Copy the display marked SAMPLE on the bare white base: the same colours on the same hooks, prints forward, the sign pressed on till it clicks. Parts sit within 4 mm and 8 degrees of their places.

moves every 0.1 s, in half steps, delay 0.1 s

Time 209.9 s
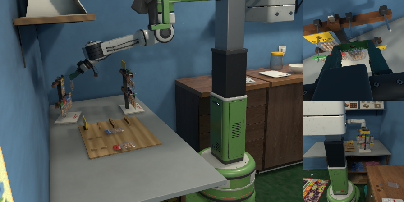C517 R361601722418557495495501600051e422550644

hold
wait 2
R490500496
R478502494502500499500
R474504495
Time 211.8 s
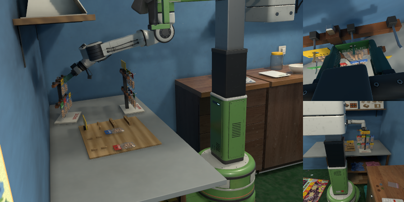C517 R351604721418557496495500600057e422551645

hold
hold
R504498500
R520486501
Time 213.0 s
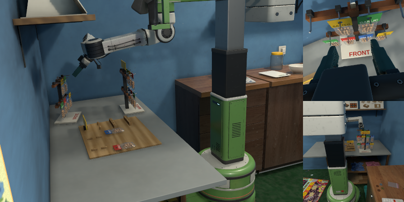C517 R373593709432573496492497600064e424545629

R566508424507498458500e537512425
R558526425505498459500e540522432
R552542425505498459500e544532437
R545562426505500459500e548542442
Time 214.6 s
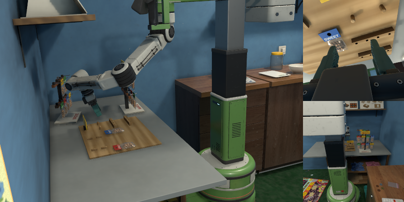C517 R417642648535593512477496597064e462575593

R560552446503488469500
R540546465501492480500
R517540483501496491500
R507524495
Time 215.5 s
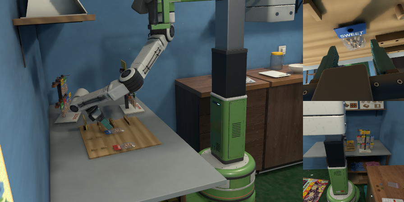C517 R430656636554582519467500594064e470582592

R497534499
R500538500
R501532502
R500518500
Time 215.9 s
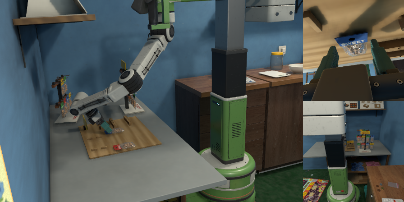C517 R430662636554582519467500594064e468584595

R500506500
hold
hold
R500500500500500500486
hold
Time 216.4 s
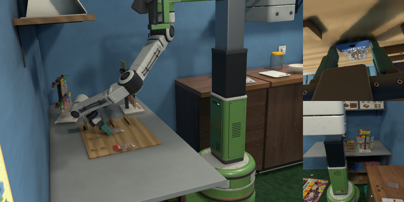C517 R430664636554582519467500594064e468585596

hold
hold
hold
hold
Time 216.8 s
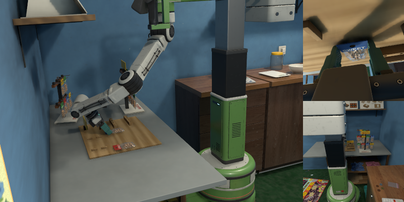C517 R430664636554582519467500594052e468585596

R501488502499500503500
R501468504e506484483
R500444511497500510500e512474471
R501422523497502519500e521468461
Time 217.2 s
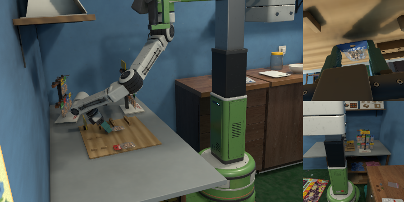C517 R430660637553583518467501594052e469583594

R503408533495504526500
R503402533494504528500
R501400534495504530500
R502400536494506528500
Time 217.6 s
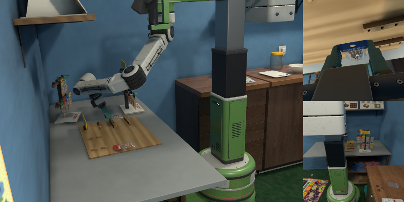C517 R430640643536593513470498595052e473576586

R499402541496506527500e489458483
R498404548496506527500e478456489
R493412559494506528500e460462503
R490422571494508528500e444468516
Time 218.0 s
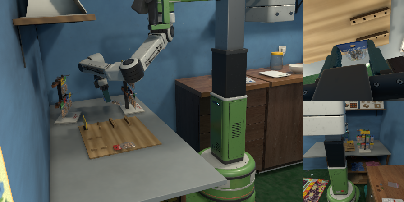C517 R430619653515599508475496597052e472568582

R483436582496510527500e429474533
R479450593497510525500e418478548
R476466600498512522500e411484564
R473478604497512520500e411488574
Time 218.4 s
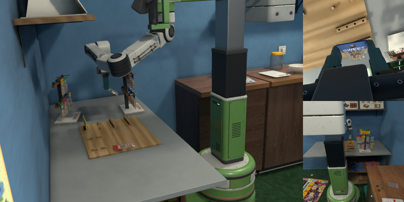C517 R426607671496600504483495598052e457561589

R466488604499510520500e417488583
R460492604499510520500
R454494600498510522500
R446494595496508527500
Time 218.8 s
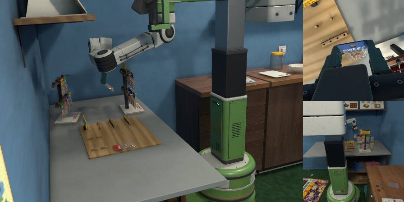C517 R418604693481598504491495599052e439559607

R435492591497506529500e448476590
R427492586497504531500e456472583
R419492578496502534500e463474580
R413492572495500536500e470478575
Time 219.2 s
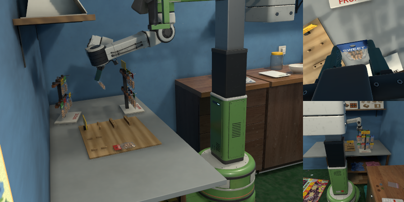C517 R404603712461592502496496600052e427554626

R407492568496500538500e476478574
R405492564496498538500e480478573
R404492560494498539500
R404490560494498539500
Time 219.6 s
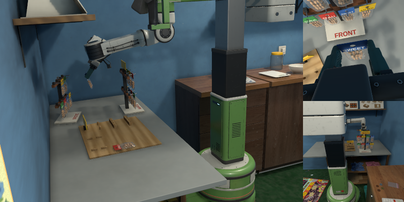C517 R384601727438578499496499600052e422549643

R408490556495498536500
R416494549496500532500e498498564
R429500533497500525500e499496546
R446506515500500515500
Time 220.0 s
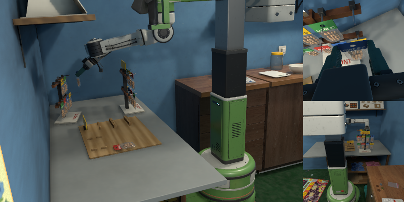C517 R366600739421561496495501600052e420548659

R465508503
R483504496499500503500
hold
hold
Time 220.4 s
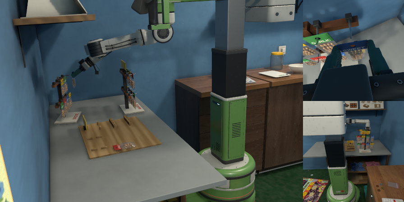C517 R360601740418557495495501600052e420549663

R499500498
R493502499
R483504496502500499500
R476504494
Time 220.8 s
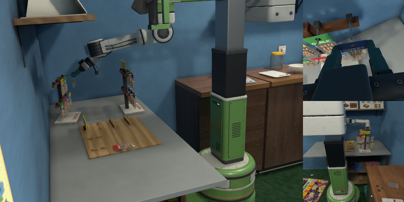C517 R359601740418557495495501600052e420549662

R475506497
R476508499
R476506499500500500500
R478506498
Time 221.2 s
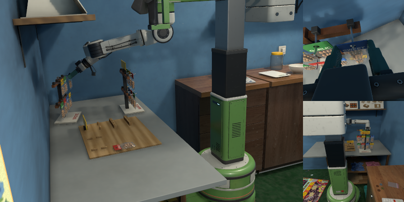C517 R353603739418557496495500600052e420550663

R483508500
R489506500
R496502500
hold
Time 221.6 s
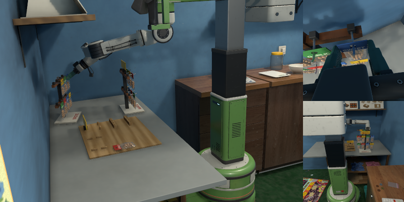C517 R350604739418557496495500600052e421551664

R500500500
hold
hold
R499498503
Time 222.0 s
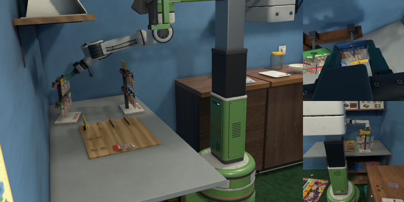C517 R350604739418557496495500600052e421551664

R497498503e499492507
hold
hold
hold
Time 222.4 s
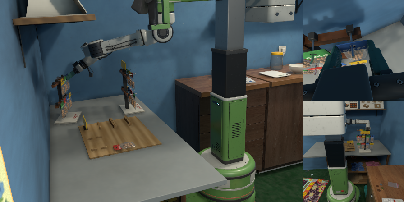C517 R349604740418557496495500600052e421550665

R500500500
R500500500500500500512
hold
hold
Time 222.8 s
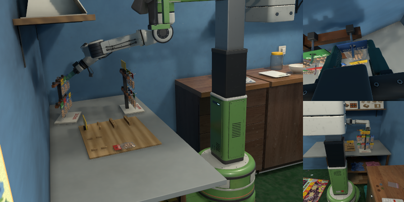C517 R349604740418557496495500600052e421550665

hold
hold
hold
hold
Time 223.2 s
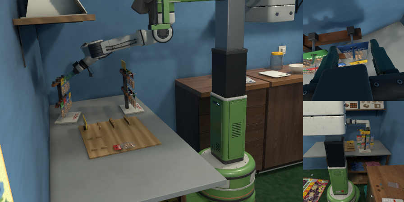C517 R349604740418557496495500600064e421550665

hold
R511492500
R526482500
R538468498
R541460494
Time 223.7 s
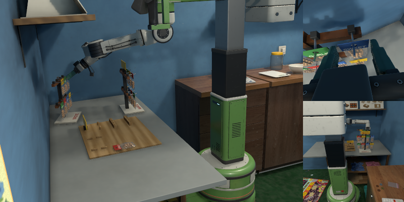C517 R352602740418557496495500600064e420550663

R532448477499500498500e494466468
R517436452500500496500
R504454436
R498502432499500498500
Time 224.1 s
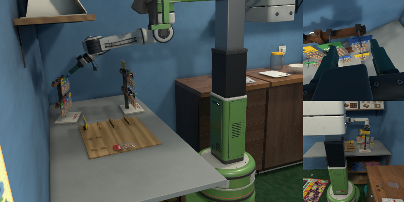C517 R358592734419558496495500600064e419543656

R497536443498500501500
R500542461e506514467
R501528480e504510483
R499512492e501504493
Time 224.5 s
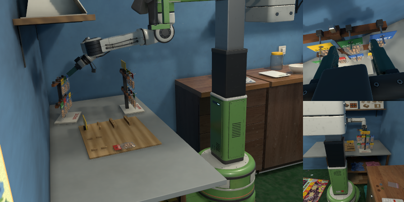C517 R358596723419558496495501600064e420545645

Re501504497
hold
hold
R488508498
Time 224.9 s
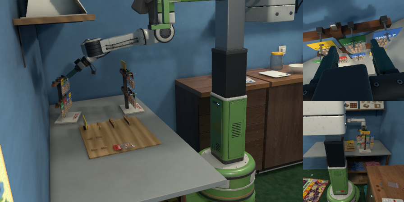C517 R358597722419558496495501600064e421546644

R476518499499500498500
R471522499
R471520499
R473518498
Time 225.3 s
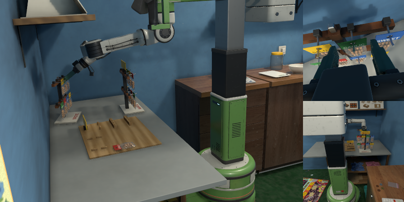C517 R354600721419559495495501600064e421548645

R476516499e499502509
R487508499
hold
R500500500
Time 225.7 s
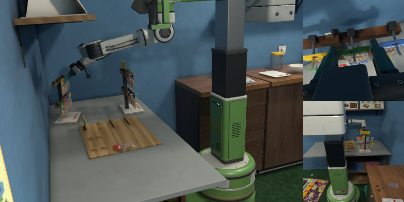C517 R349604721419559495495501600064e421549646

hold
R501500502500500500486
hold
hold
hold
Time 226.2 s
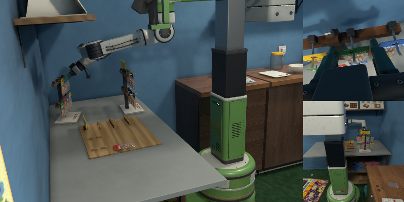C517 R349604721419559495495501600064e421549647

hold
hold
R500498500
R500494500
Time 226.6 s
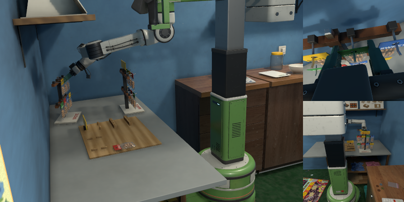C517 R349604721419559495495501600052e421549647

R500492500
R497492499501500502500
R496494500500500504500
hold
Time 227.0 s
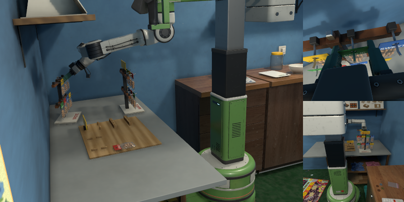C517 R348603721419558496495501600051e421549646

hold
hold
hold
R500504500
R498506501
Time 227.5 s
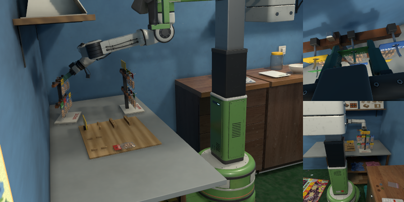C517 R348602721418557495495501600051e421549647

R500506500
hold
hold
R500498500
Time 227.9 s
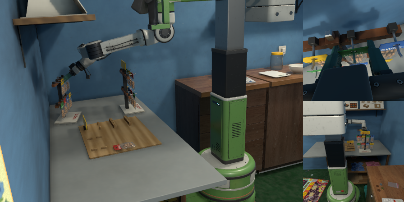C517 R348604721418557495495501600051e421549647

hold
R500498500500500500513
hold
hold
